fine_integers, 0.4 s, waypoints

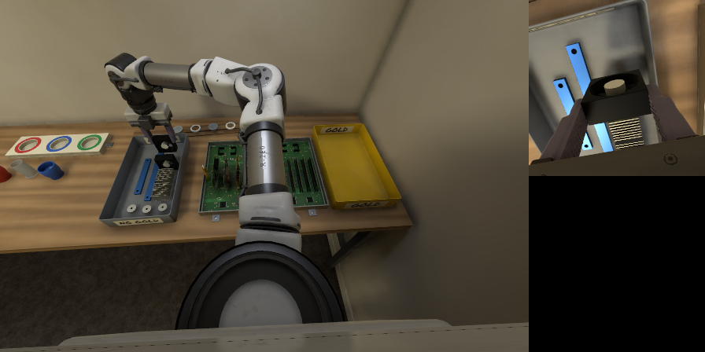R 749 315 931, 0 1 -100, 4 -100 -1, 59. Base. Head -2 54. Camera 243 -3 1411, 58 -2 -81, -4 -100 0
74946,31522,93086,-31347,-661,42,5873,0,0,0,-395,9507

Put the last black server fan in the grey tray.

74950,32204,88049,-31343,-661,42,6873,-1,-2,0,-392,9505
